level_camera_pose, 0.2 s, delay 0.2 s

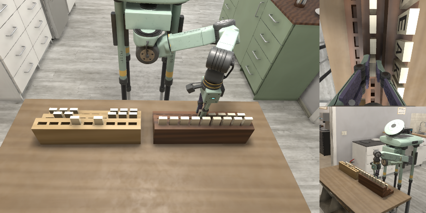R 211 629 552, 0 100 0, 5 0 -100, 11. Base. Camera 742, 5 74 67, 100 -7 0
R553657388500600500505500400011 B500500500

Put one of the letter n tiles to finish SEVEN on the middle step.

R553660388500600500505500400000
